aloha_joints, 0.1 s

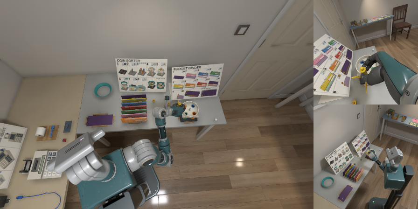R joints -11 17 36 134 -29 -100 111, 291 -541 193, 53 -54 -65, -71 -70 0, 15, tips 15 32 124, 23 63 126, 6 61 125, -10 41 57, -22 42 51. Torso joints 711. Base. Camera -64 -166 1151, 40 -21 -89, -45 -89 1
[-0.200, 0.304, 0.626, 2.339, -0.509, -1.747, 1.934, 0.16, 0.015, 0.032, 0.124, 0.023, 0.063, 0.126, 0.006, 0.061, 0.125, -0.010, 0.041, 0.057, -0.022, 0.042, 0.051, 0.711, 0.000, 0.000, 0.000]

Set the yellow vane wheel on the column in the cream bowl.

[-0.266, 0.333, 0.797, 2.299, -0.352, -1.643, 1.898, 0.01, 0.017, 0.048, 0.119, 0.022, 0.055, 0.123, 0.006, 0.055, 0.122, -0.010, 0.042, 0.056, -0.021, 0.041, 0.051, 0.711, 0.000, 0.000, 0.000]
